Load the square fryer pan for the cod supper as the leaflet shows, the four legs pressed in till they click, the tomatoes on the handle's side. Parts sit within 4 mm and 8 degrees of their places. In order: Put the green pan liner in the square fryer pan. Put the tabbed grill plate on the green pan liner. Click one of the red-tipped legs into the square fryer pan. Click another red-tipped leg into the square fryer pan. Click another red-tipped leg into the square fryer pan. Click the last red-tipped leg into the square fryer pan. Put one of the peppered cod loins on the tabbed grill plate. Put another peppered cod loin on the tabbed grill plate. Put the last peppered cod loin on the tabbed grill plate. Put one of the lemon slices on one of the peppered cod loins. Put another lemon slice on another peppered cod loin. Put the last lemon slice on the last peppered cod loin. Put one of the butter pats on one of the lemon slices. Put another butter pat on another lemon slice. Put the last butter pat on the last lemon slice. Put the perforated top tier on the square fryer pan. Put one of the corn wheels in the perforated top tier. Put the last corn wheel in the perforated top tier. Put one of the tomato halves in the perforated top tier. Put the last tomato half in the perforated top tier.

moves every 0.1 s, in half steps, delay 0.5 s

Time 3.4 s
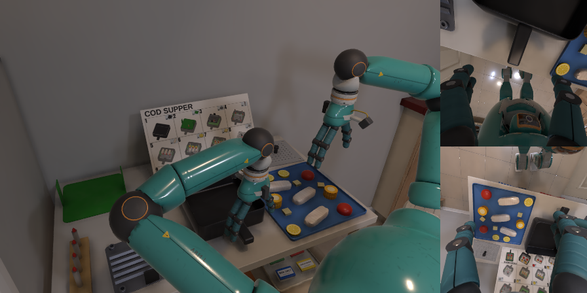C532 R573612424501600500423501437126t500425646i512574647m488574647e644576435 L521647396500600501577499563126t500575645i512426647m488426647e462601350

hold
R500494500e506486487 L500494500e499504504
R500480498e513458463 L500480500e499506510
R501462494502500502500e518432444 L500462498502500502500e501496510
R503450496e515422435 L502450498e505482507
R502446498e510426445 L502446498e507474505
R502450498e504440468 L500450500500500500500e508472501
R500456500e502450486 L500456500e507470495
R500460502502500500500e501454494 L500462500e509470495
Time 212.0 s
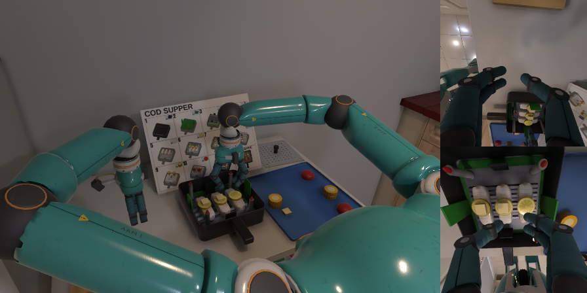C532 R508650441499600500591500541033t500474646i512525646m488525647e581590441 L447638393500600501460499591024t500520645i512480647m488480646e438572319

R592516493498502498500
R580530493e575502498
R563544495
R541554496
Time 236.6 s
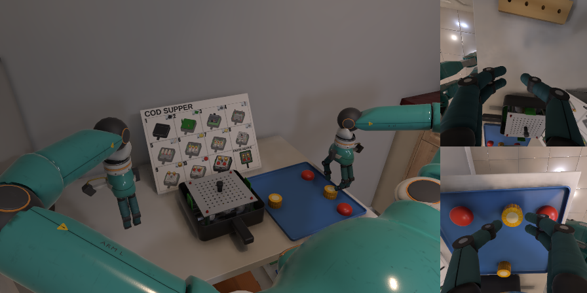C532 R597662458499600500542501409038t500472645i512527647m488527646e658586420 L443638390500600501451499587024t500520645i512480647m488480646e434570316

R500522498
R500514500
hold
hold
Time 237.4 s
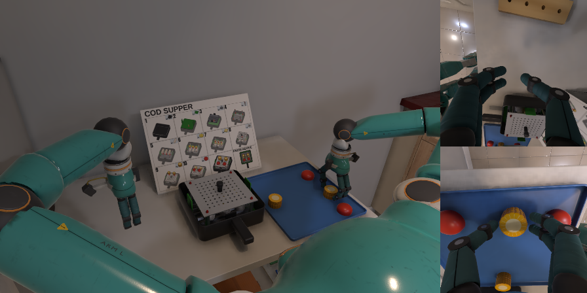C532 R596672459499600500542500409052t500465645i512534647m488534646e656588423 L443638390500600501451499587024t500520645i512480647m488480646e434570316

Rt500505500i500495500m500495500
Rt500505500i500495500m500495500
Rt500499500i500499500m500495500
Rt500504499i500496499m500497499
Rt500510497i500493498m500494498
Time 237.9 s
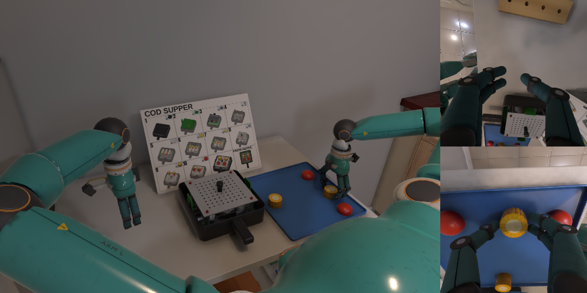C532 R596672459499600500542501409045t500469645i512531647m488530646e656588423 L443638390500600501451499587024t500520645i512480647m488480646e434570316

Rt500515496i500490498m500492498
Ri500491498
R500490500i500490498m500490498
R500472500i500489497
R500446500
R500418498
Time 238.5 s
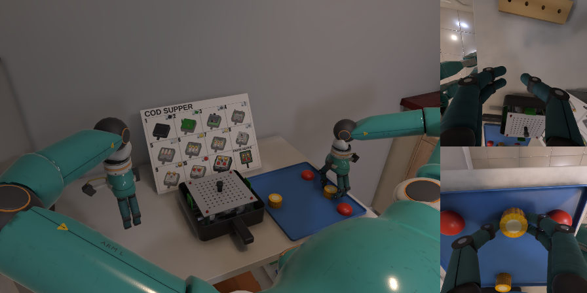C532 R596672459499600500542501409040t500471645i512528647m488527646e656588423 L443638390500600501451499587024t500520645i512480647m488480646e434570316

R494400499
R482398497
R460414496
R432434493
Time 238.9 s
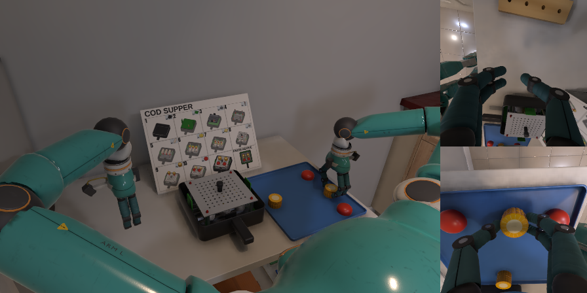C532 R596669459499600500542501409038t500472645i512528647m488527646e656588422 L443638390500600501451500587024t500520645i512480647m488480646e434570316

R411458489498500500500
R401482488e426490552
R397496487
R397498487
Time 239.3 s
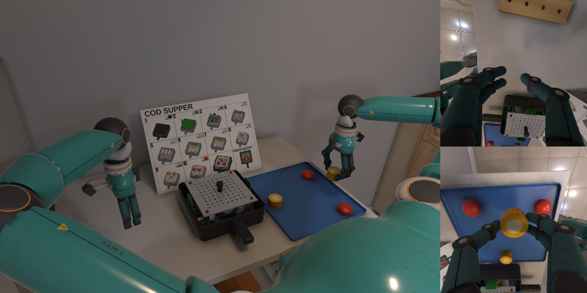C532 R594649458499600501542501409038t500472645i512528646m488527646e658585420 L443638390500600501451499587024t500520645i512480647m488480646e434570316

R397502486
R399502488
R397502487
R397500487e404498523
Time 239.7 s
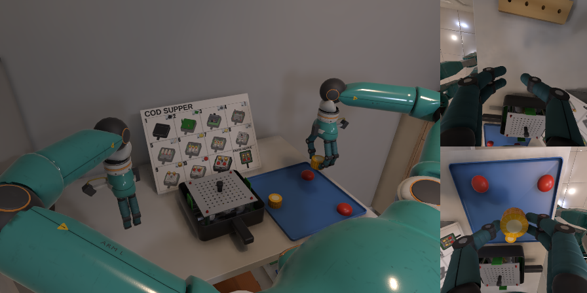C532 R576640457499600500542500409038t500472645i512528646m488527646e645584429 L443638390500600501451500587024t500520645i512480647m488480646e434570316

R397500487500500500500e403496515
R399500486e402498508
R397500486500500502500e401500502
R399504488
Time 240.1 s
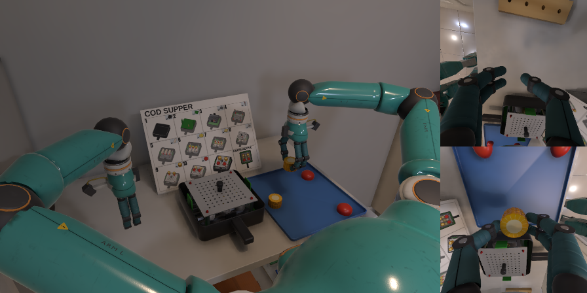C532 R553640454499600499542500409038t500472645i512528646m488527646e626583439 L443638390500600501451499587024t500520645i512480647m488480646e434570316

R397502487
R399500488
R397500486
R397502486
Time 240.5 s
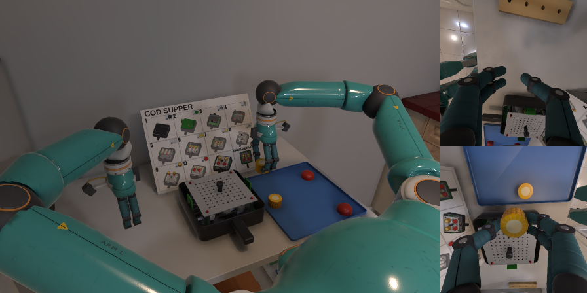C532 R530639451500600499542499409038t500472645i512528646m488527646e604583443 L443637390500600501451499587024t500520645i512480647m488480646e434570316

R411514489
R430534492
R458542496
R482538497
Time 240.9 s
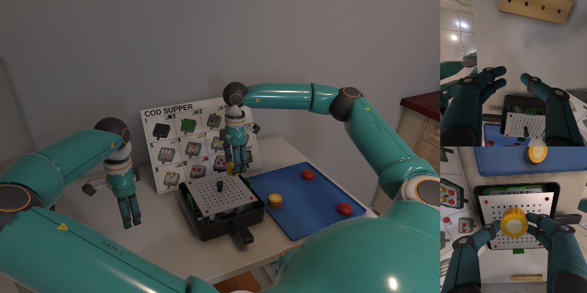C532 R507640449500600498542499409038t500472645i512528646m488527646e581585440 L443638390500600501451499587024t500520645i512480647m488480646e434570316

R496524499500500502500
hold
hold
hold
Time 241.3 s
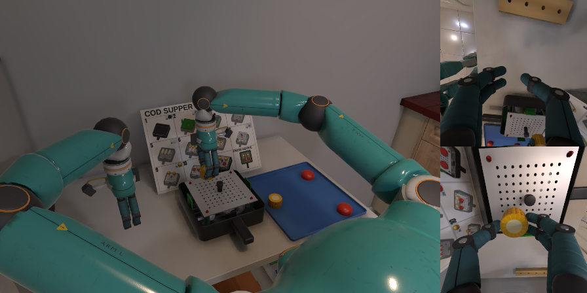C532 R487644446499600499542499409038t500472645i512528646m488527646e561588433 L443638390500600501451499587024t500520645i512480647m488480646e434570316

hold
hold
R500510502
R500520502502502498500
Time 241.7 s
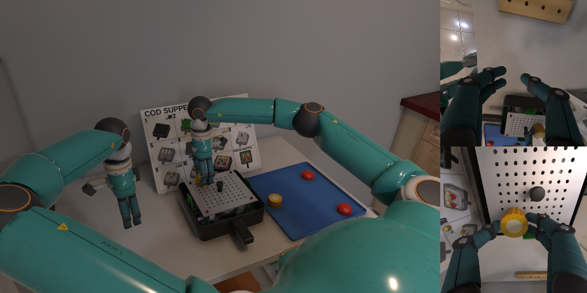C532 R485649446499600498542499409038t500472645i512528646m488527646e558592432 L443638390500600501451499587024t500520645i512480647m488480646e434570316

R498522502
R498516502
R500510502
hold
hold
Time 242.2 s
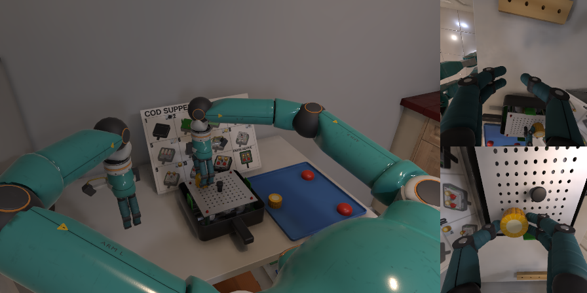C532 R485651446499600499541499409038t500472645i512528646m488527646e559592432 L443638390500600501451499587024t500520645i512480647m488480646e434570316

hold
Rt500507499i500495499m500495499
Rt500499500i500499500m500499500
Rt500498500i500501500m500502500
Rt500497500i500503500m500503500
